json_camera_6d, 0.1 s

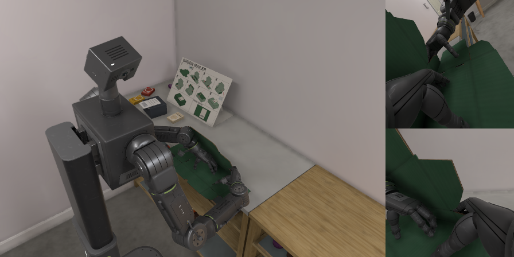R 142 213 1418, -58 7 81, 60 -65 47, 81, tips 13 -11 103, 17 86 105, 3 89 106, -11 90 102, -24 89 85. L 57 201 1482, 4 81 58, -92 -19 33, 81, tips 14 8 103, 18 -89 104, 4 -89 106, -11 -90 102, -24 -88 86. Base. Camera 1053, 0 -81 -59
{"right": {"position": [0.142, 0.213, 1.418], "rotation": [-0.559, -0.759, -0.334, 0.595, -0.648, 0.475], "gripper": 0.081, "thumb": [0.013, -0.011, 0.103], "index": [0.017, 0.086, 0.105], "middle": [0.003, 0.089, 0.106], "ring": [-0.011, 0.090, 0.102], "little": [-0.024, 0.089, 0.085]}, "left": {"position": [0.057, 0.201, 1.482], "rotation": [-0.380, 0.550, -0.743, -0.924, -0.194, 0.329], "gripper": 0.081, "thumb": [0.014, 0.008, 0.103], "index": [0.018, -0.089, 0.104], "middle": [0.004, -0.089, 0.106], "ring": [-0.011, -0.090, 0.102], "little": [-0.024, -0.088, 0.086]}, "base": [0.000, 0.000, 0.000]}

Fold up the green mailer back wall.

{"right": {"position": [0.152, 0.204, 1.423], "rotation": [-0.509, -0.802, -0.314, 0.601, -0.592, 0.537], "gripper": 0.081, "thumb": [0.013, -0.010, 0.103], "index": [0.019, 0.087, 0.105], "middle": [0.003, 0.089, 0.105], "ring": [-0.011, 0.090, 0.102], "little": [-0.024, 0.088, 0.086]}, "left": {"position": [0.056, 0.207, 1.489], "rotation": [-0.381, 0.547, -0.746, -0.925, -0.213, 0.316], "gripper": 0.081, "thumb": [0.009, 0.007, 0.103], "index": [0.018, -0.089, 0.104], "middle": [0.003, -0.089, 0.107], "ring": [-0.011, -0.090, 0.102], "little": [-0.024, -0.088, 0.086]}, "base": [0.000, 0.000, 0.000]}
